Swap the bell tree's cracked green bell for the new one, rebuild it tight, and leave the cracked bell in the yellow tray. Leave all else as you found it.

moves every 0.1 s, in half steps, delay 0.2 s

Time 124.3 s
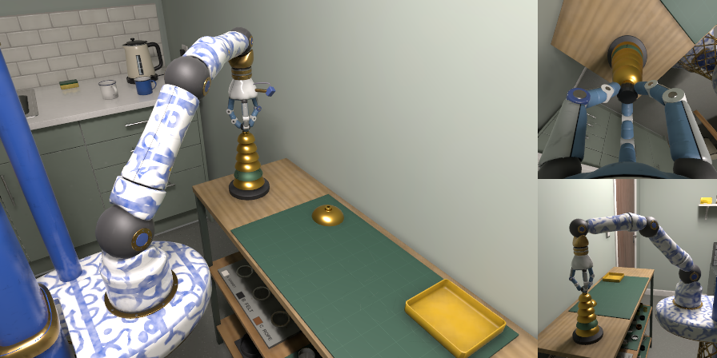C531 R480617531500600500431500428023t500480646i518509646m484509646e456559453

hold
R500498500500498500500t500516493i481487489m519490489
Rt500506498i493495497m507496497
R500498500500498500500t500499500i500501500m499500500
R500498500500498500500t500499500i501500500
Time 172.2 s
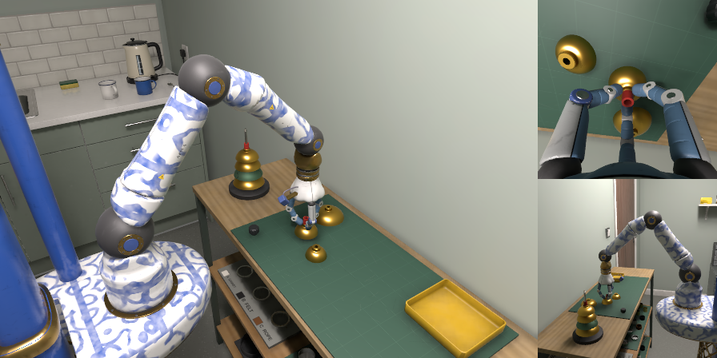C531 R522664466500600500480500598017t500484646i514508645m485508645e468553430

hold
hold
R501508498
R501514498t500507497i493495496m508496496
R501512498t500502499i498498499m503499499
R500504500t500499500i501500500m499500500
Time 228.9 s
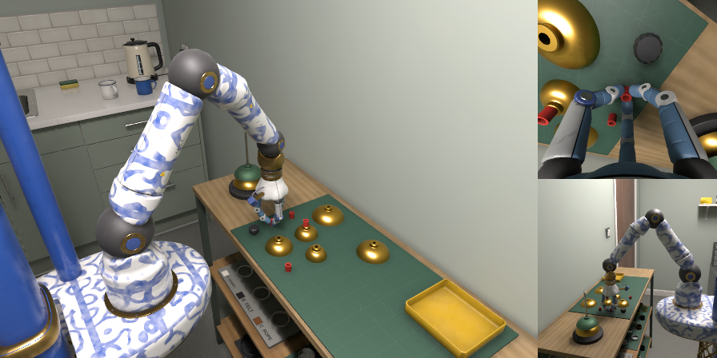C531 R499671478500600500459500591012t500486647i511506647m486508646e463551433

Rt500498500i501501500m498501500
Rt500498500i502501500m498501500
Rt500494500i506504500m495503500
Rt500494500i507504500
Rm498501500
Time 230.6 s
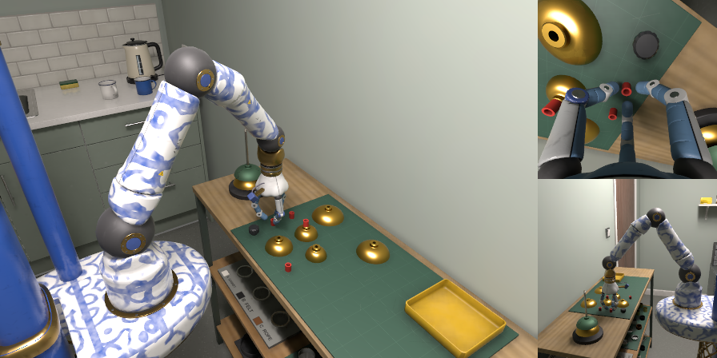C531 R499664478500600500459500591028t500478647i520511647m481511646e461549432

R490398530498492489500t500492500i507504500m493504500
R484400545501486481500t500487500i511506500m488507500
R481402553501484478500t500484500i514508500m485509500
R479406552501486478500t500483500i516509500m484509500
R481408553501486478500t500483500i516509500m484509500
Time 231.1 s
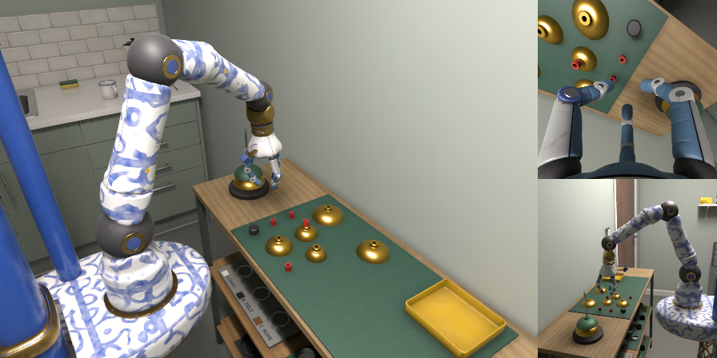C531 R496637485510600502453503588047t500467647i527516647m473516646e448542425

R480408555501486478500t500482500i516509500m484509500
R479412559502484477500t500482500i516509500m484510500
R476418567503482475500t500482500i516510500m484510500
R471434578502484477500t500483499i516510499m484509499
R467452590502486477500t500486499i513508499m487507499
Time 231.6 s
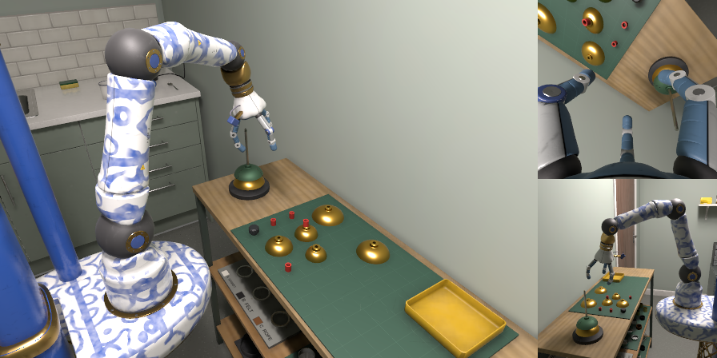C531 R491612502531595506442513581110t500436647i554531647m446531647e439539425

R467476600502486477500m492504500
R466494601502484477500
R468518591501486481500
R473540574503490485500
R484564543503494490500
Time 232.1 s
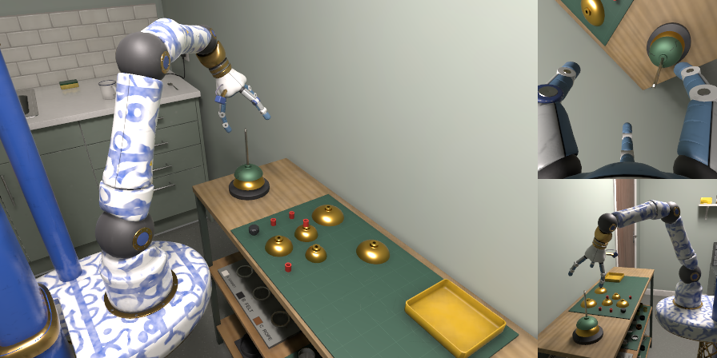C531 R483605524546588512437524574139t500422646i567539647m433539647e440543435

R493582512
R500590500
R501590498
R498590499
R498590499
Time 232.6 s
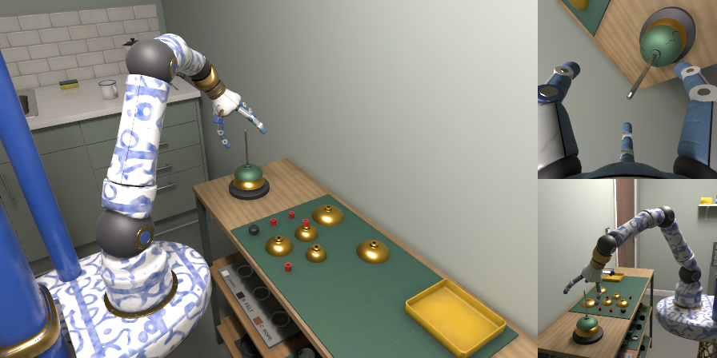C531 R481626531551585514436527572139t500422646i567539646m433538647e441548446

R500590497
R498584499
R498552499
hold
hold
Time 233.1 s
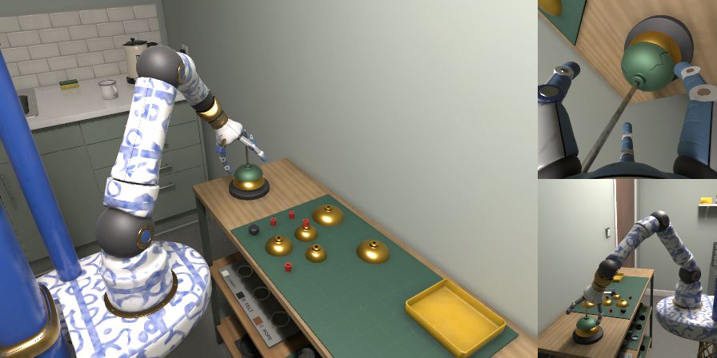C531 R481647531551585514436527572139t500422646i567539646m433538647e443553452

hold
R500512500
R501522498
R501524498
R500520500
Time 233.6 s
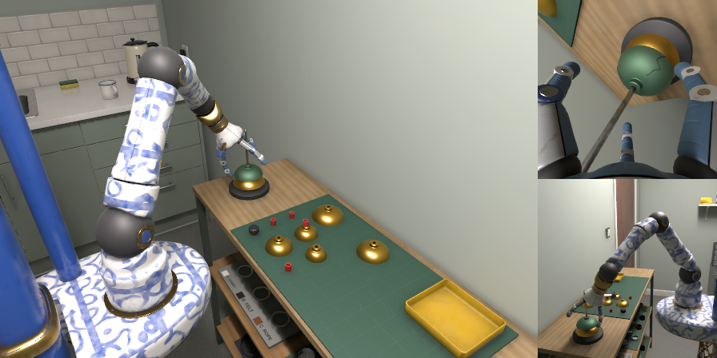C531 R481648531551585514436527572139t500422646i567539646m433538647e443553453

hold
hold
hold
Rt500506500i496497500m504498500
R500500500
Rt500505500i496497500
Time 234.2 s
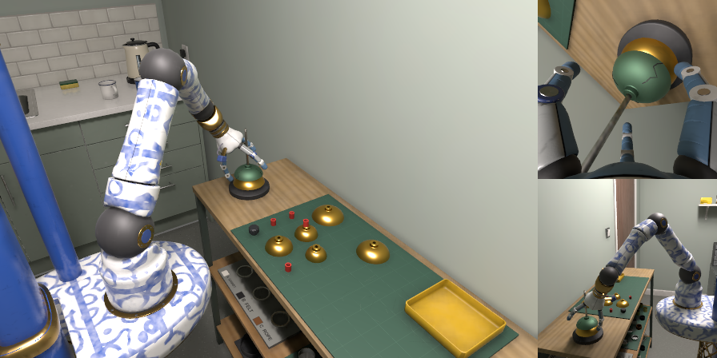C531 R481652531551585514436527572138t500422646i567539647m433538647e443554454

Rt500503500i496498500m503498499
Ri496498500m503498499
Rt500502500i496498500m504498500
Rt500503500i501500500m505497500
Rt500503500i501500500m505497500
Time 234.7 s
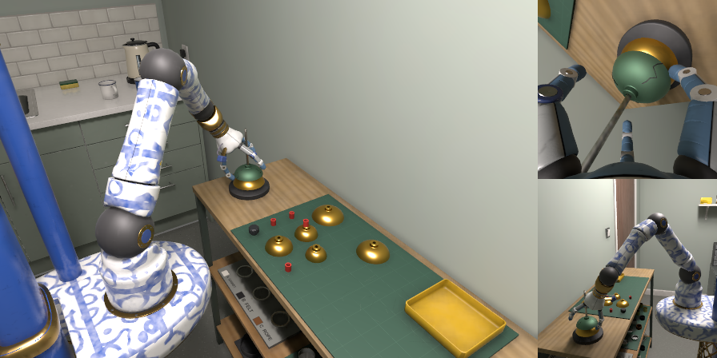C531 R481652531551585514436527572123t500430646i560535646m440534646e443554454

Rt500503500m505497500
Rt500503500m505497500
Rt500503500m505497500
Rt500503500m505497500
Rt500503500m505497500
Rm505497500
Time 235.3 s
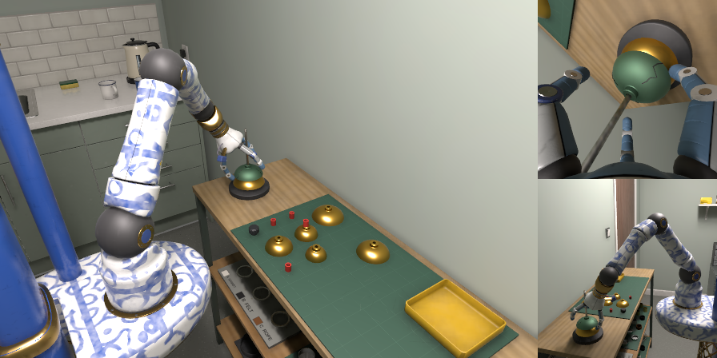C531 R481652531551585514436527572113t500436646i561535646m448530646e443554454

Rt500502500m505497500
Rt500503500m505497500
Rm505497500
Rt500503500m505497500
Rt500503500m505497500
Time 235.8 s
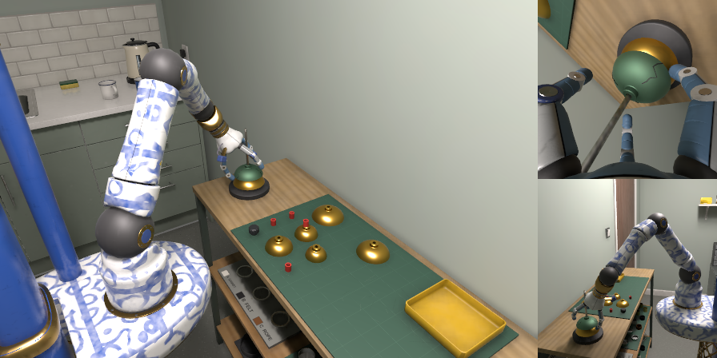C531 R481652531551585514436527572105t500440646i561535646m456525646e443554454

Rm504498500
Rt500503500m504498500
Rm504498500
Rt500503500m504498500
Rm504498500
Rt500503500m504498500
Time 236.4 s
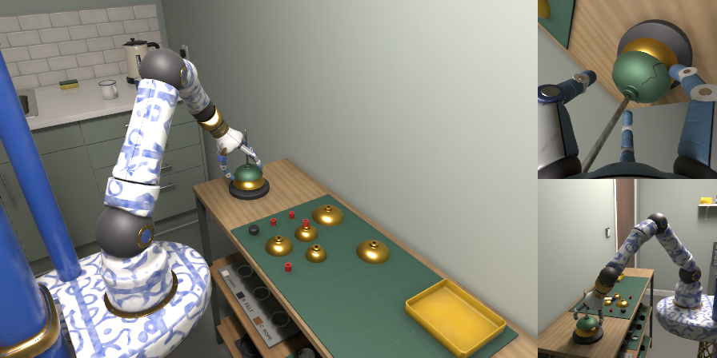C531 R481652531551585514436527572096t500444646i561535646m463521646e443554454

Rm504498500
Rt500502500m504497500
Rt500504500m504497500
Rt500505500m504498500
Rt500505500m504498500
Rt500505500m504498500
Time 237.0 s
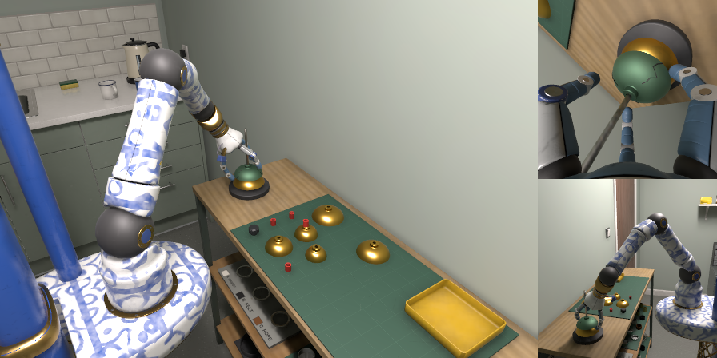C531 R481652531551585514436527572086t500451646i561535646m471517646e443554454

Rt500505500m504498500
Rt500505500m504498500
Rt500505500m504498500
Rt500504500m504498500
Rt500505500m504498500
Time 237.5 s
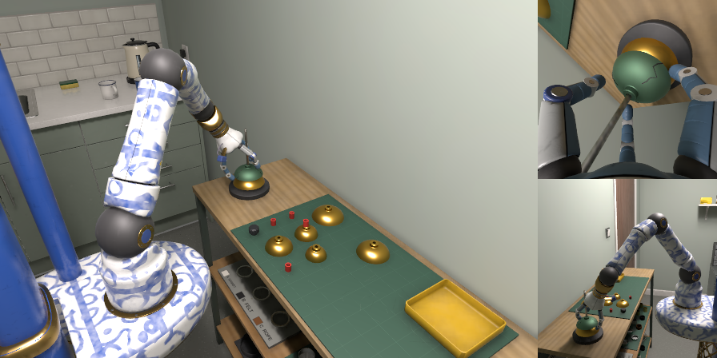C531 R481652531551585514436527572077t500458646i561535646m476514646e443554454

Rt500505500m504497500
Rt500504500m504497500
Rt500505500m504497500
Rt500505500m504498500
Rt500504500m504498500
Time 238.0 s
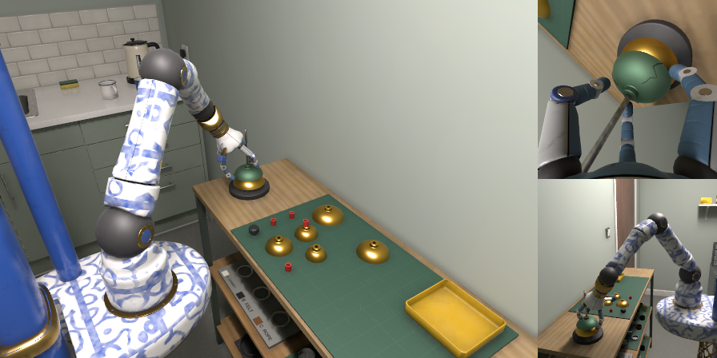C531 R481652531551585514436527572068t500465646i561535646m482510646e443554454

Rt500504500m504498500
Rt500504500m504498500
Rt500504500m504498500
Rt500504500m504497500
Rt500504500m500500499
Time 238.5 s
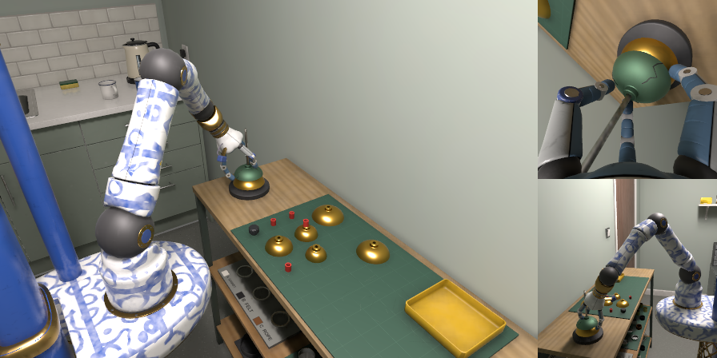C531 R481652531551585514436527572059t500472646i561535646m487508647e443554454

Rt500504500m500500499
Rt500504500
Rt500504500
Rt500504500
Rt500504500
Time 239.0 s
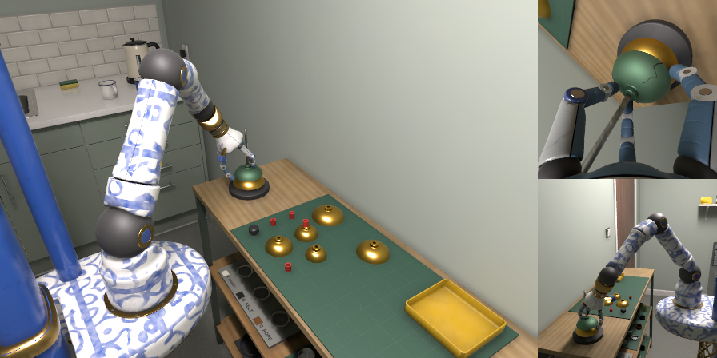C531 R481652531551585514436527572056t500478646i561535646m487507647e443554454

Rt500504500
Rt500504500
Rt500504500
Rt500504500
Rt500502499i495497501m504498498
Rt500504497i490494502m508495496
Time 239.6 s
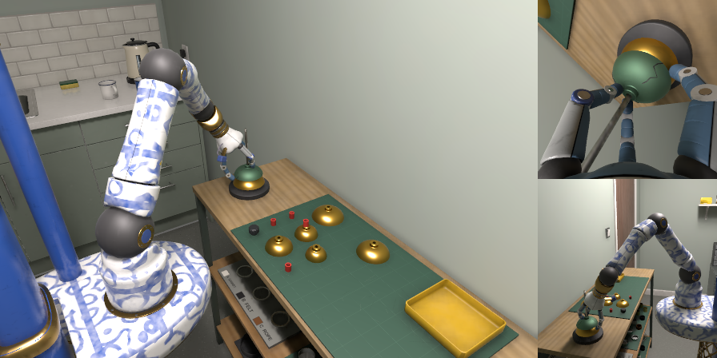C531 R481652531551585514436527572052t500484647i561535646m487508647e443554454

Rt500507496i485492502m512493494
Rm511494494
Rm510495495
Rm510496495
Rt500506497
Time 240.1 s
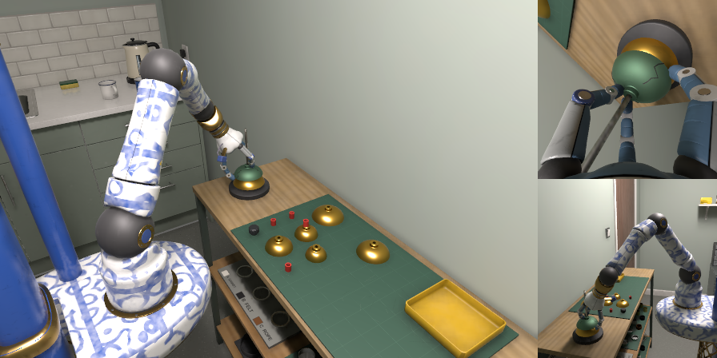C531 R481652531551585514436527572048t500486646i560535647m488506646e443554454

hold
hold
R500498497
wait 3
R500484500
R502468501
R500450500i488491502m511497495
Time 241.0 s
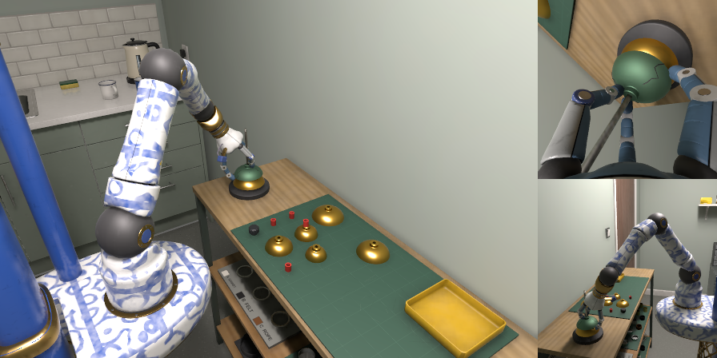C531 R481652531551585514436527572048t500486645i560535647m488506646e443554454

R502440501
R500434500
R501434498
R501434498t500505498i486494502m510496495
R502436501
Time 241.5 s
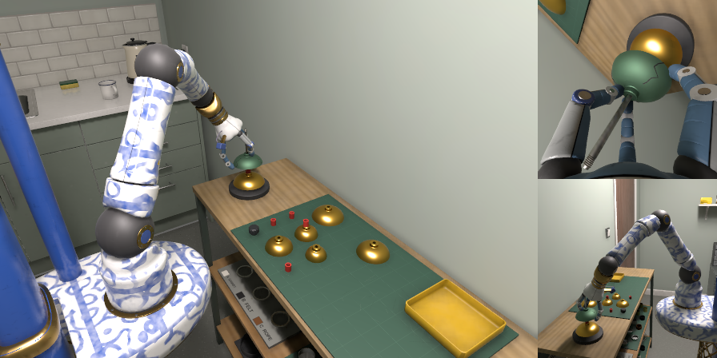C531 R481638531551585514436526572048t500486645i561533647m489507646e442550448

R500434500
R500434500
R500436500
R504436498
R511432488
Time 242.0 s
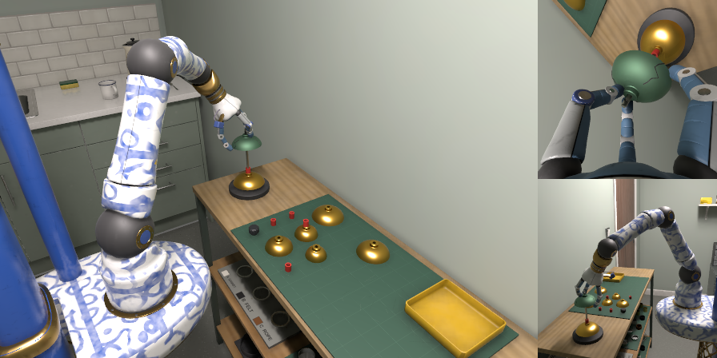C531 R481621531551585514436526572048t500486645i560535647m489507646e440547444

R521432471500504500500
R540456445500506503500
R558484424500508503500
R568500411500510503500
R567506408499510502500
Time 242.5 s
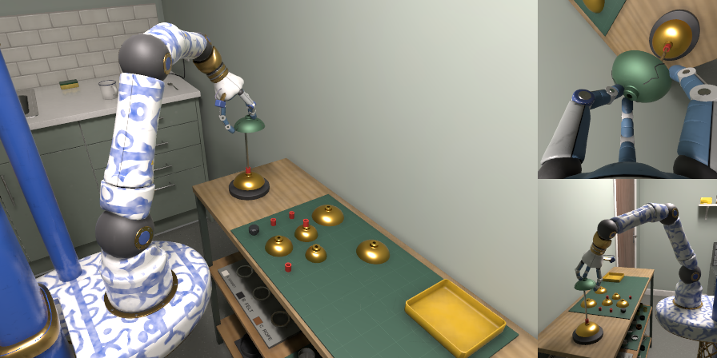C531 R485607525550585513437526573048t500486645i560535647m489507646e439544437

R568510411499510502500i488492502m510497495
R568514414498510503500
R570518415499512504500
R570520415500512503500
R568524414499512502500
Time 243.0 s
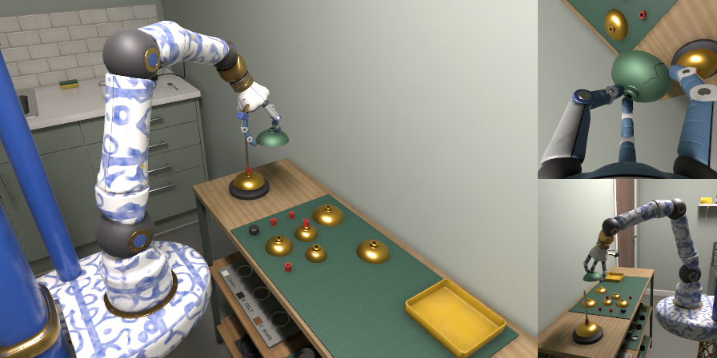C531 R503610502549586509443524578048t500486645i560534647m489507646e438539425

R568524414499510502500
R569524416499510502500
R569524416500512503500
R567524415500512503500
R568524414499510502500
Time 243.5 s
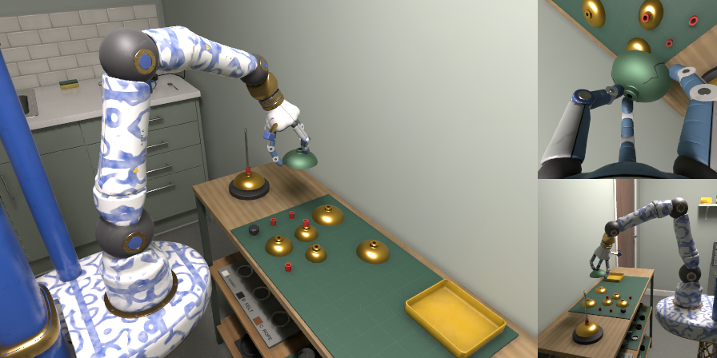C531 R523617478548588504451523584048t500486645i561534647m489507646e440539419

R570522415499510502500t500504498i487494501
R569524416499510502500
R569524416500510503500
R568524414500510503500
R567524415499510502500
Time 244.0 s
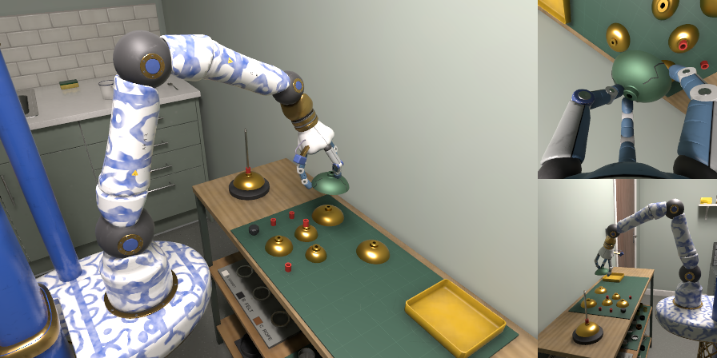C531 R539623458546589500457522588048t500486645i560534646m489507646e446540417

R569524416499510502500
R570524415499510502500
R570524415500512500500
R567522415500512500500
R567524415499510502500
